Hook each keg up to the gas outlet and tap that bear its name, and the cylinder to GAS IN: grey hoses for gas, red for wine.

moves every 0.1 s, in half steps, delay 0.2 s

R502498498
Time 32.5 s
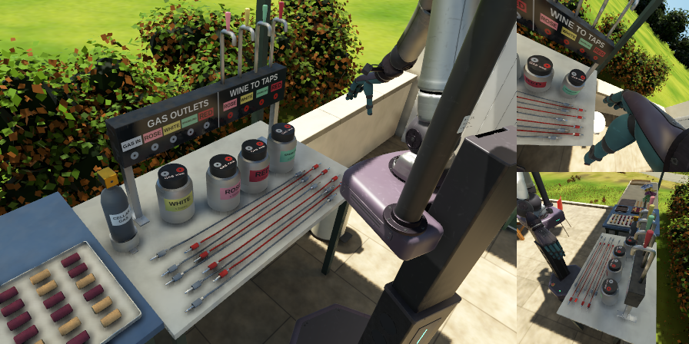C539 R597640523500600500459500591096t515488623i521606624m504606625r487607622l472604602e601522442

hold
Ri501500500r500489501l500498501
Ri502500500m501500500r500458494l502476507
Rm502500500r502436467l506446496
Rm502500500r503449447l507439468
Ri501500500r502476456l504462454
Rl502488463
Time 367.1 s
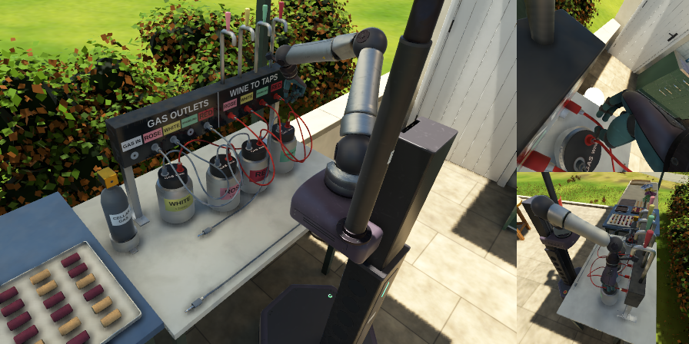C539 R545672589488599495571513570017t515532624i524564625m506564625r490540566l479539560e591586513

R502434372506494464500
R492442366506494464500
R487450362504494464500
R483458360502492466500
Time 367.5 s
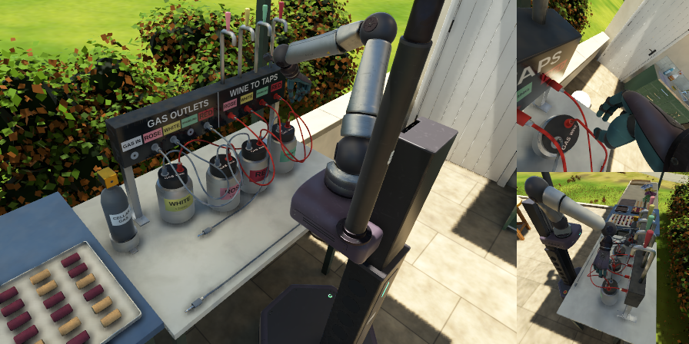C539 R548661571505600499569497572020t515530624i524564625m506564625r490540566l479539560e590572500

R481466358500490466500
R477474356498490468500e466468446
R477484356498488472500e468476454
R475494356496488476500
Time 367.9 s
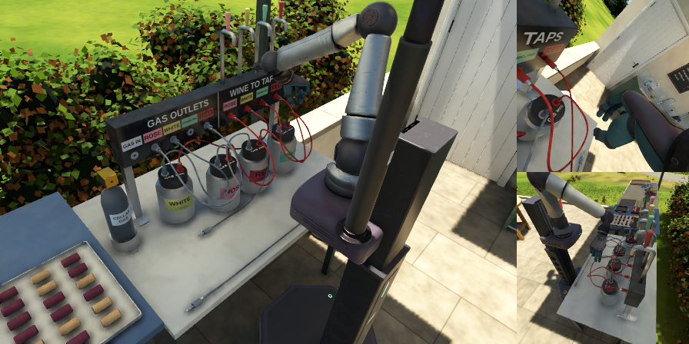C539 R545654545526596502563481576020t515529624i524564625m506564625r490540566l479539560e582562485

R477502356494486478500
R475512356492486482500
R475518356492484484500
R475526358492482488500
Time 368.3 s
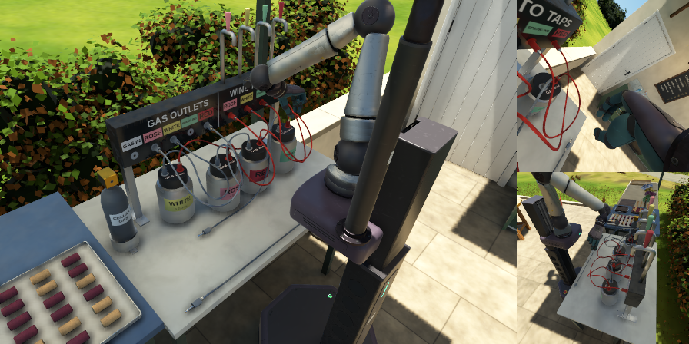C539 R542653525537593503555476580020t515529624i524564625m506564625r490540566l479539560e578559480

R475530360490480490500
R473536360490480494500
R473542362488480496500e438520530
R473548364488478498500e424528536
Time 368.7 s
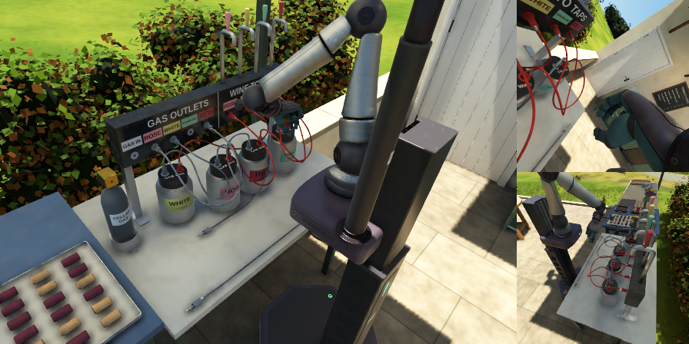C539 R537658499543590504543476587020t515529624i524564625m506564625r490540566l479539560e570559478

R470552368488476502500e412534534
R468556370486474504500
R466562372486472508500
R466568374486470510500
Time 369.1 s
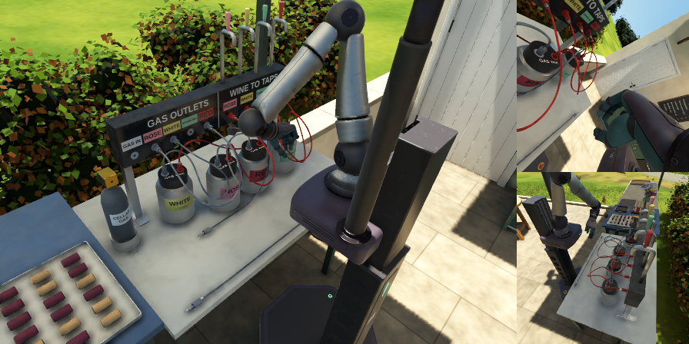C539 R533665480543590505533480592020t515529624i524564625m506564625r490540566l479539560e561562482

R462572378486468512500
R460578386484466514500
R456584392484464518500
R454588404484462520500
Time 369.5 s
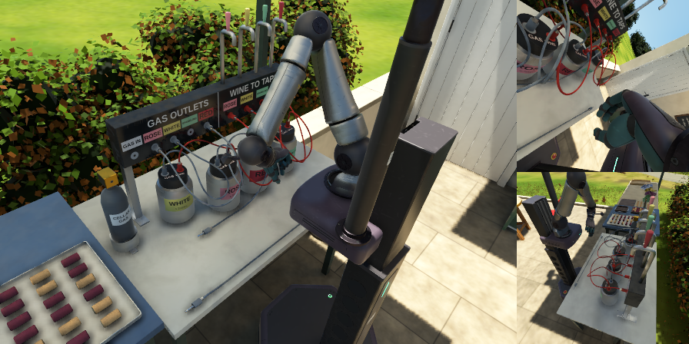C539 R526677460537593505517488598020t515529624i524564625m506564625r490540566l479539560e541569483

R450590418484460522500
R448592438486460524500
R444592456486458524500
R440592474488458524500e436560478
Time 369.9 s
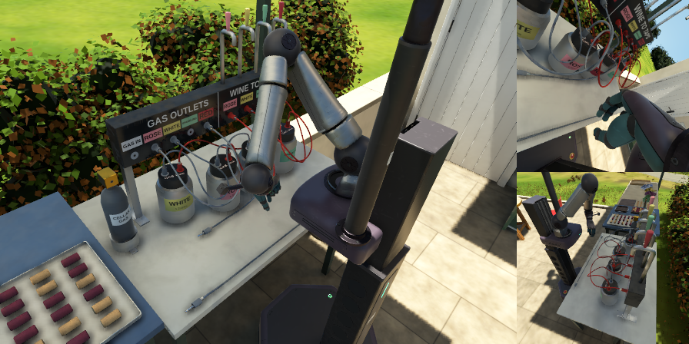C539 R516694444524597504493497600020t515529624i524564625m506564625r490540566l479539560e519582475

R436592490488456524500e446560488
R430594508490456524500e456560500
R426594524490456524500
R422594540492456522500
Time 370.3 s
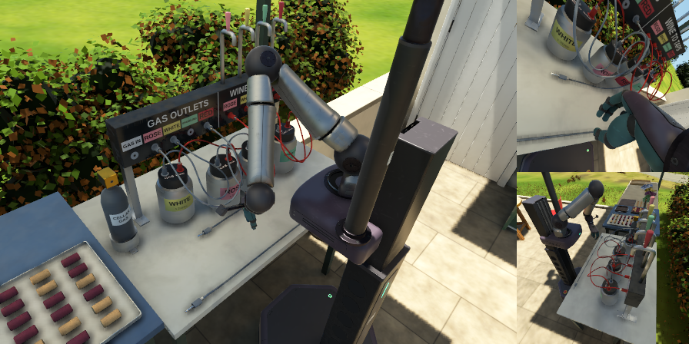C539 R506707440513599502472501596020t515529624i524564625m506564625r490540566l479539560e511590473

R418590556492458520500
R414584568494460516500
R412578578496464514500
R412570586498468510500
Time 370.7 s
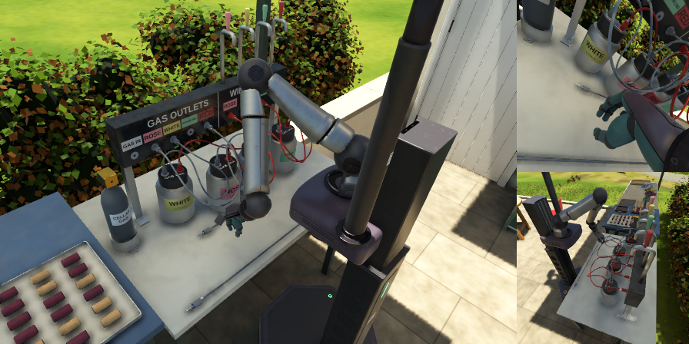C539 R492723446501600499450502586020t515529624i524564625m506564625r490540566l479539560e506599475

R412562590498472508500
R418550588498478504500e514530554
R426536582500486504500e514524546
R446524564500492502500
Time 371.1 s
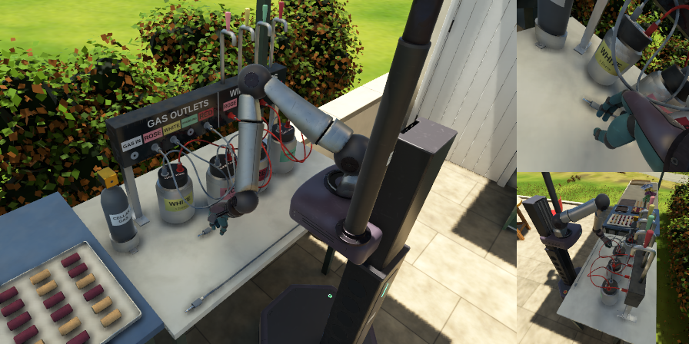C539 R476736461497600496434501575020t515529624i524564625m506564625r490540566l479539560e506607485

R468512540
hold
hold
hold
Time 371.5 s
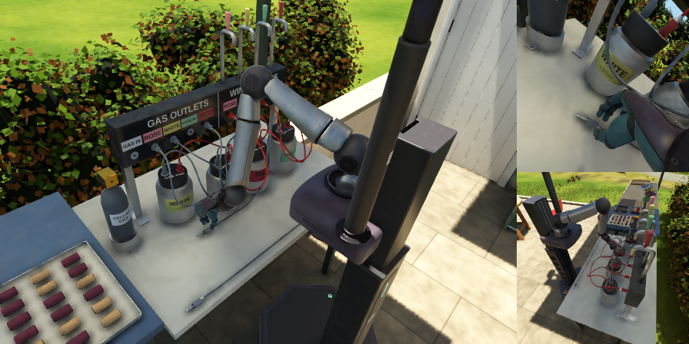C539 R469739469497600496431501572020t515529624i524564625m506564625r490540566l479539560e507609489

hold
R502498502
hold
R504498502
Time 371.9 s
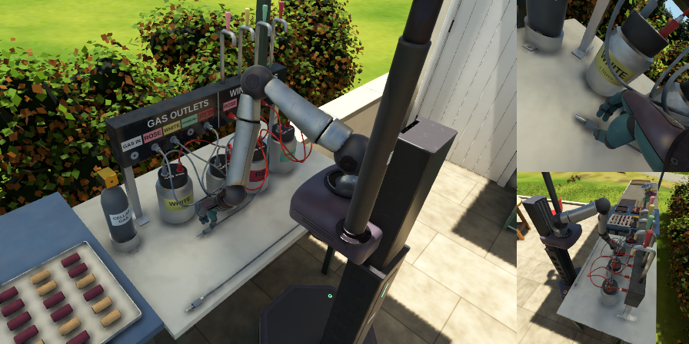C539 R468739469496600496431500572020t515529624i524564625m506564625r490540566l479539560e508609489

hold
R504498502
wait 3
R504510502
R504522502500502500500
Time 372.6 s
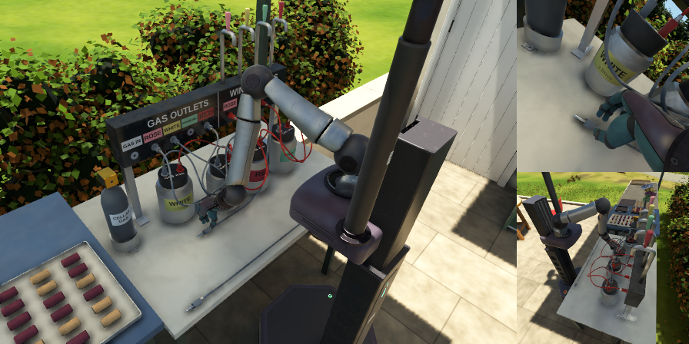C539 R469739470496600496431500572020t515529624i524564625m506564625r490540566l479539560e508609490

R504532502
R502534500
R502532500
R502524500
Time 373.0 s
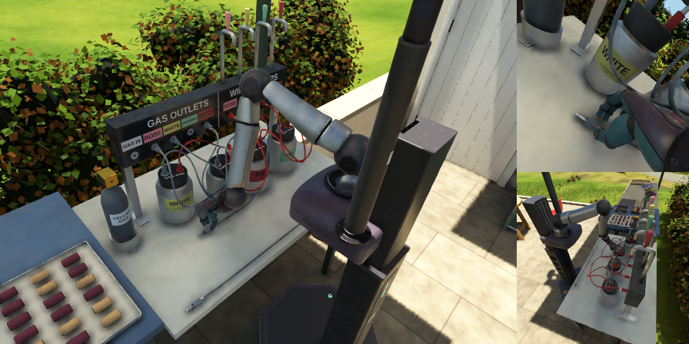C539 R469743470496600496432500573020t515529624i524564625m506564625r490540566l479539560e507612490

R502518500
hold
hold
hold
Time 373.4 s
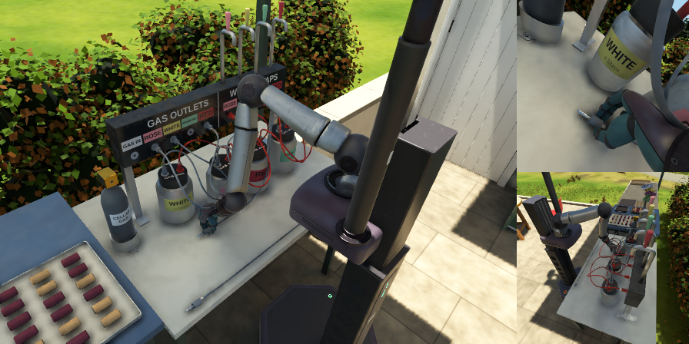C539 R469747470496600496432500573020t515529624i524564625m506564625r490540566l479539560e505617490

hold
Rm500501500
Rt500505500i500496500m500496500
hold
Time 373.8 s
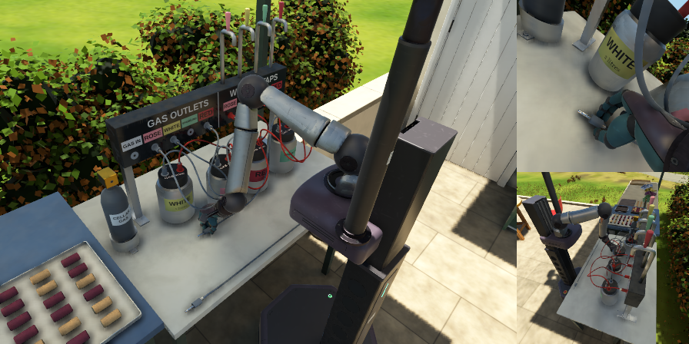C539 R469747470496600496432500573020t515529624i524564625m506564625r490540566l479539560e505617490

Ri500495500
Rt500499500i499500500m500496500
R502502500t500499500m500496501
Rm500496501
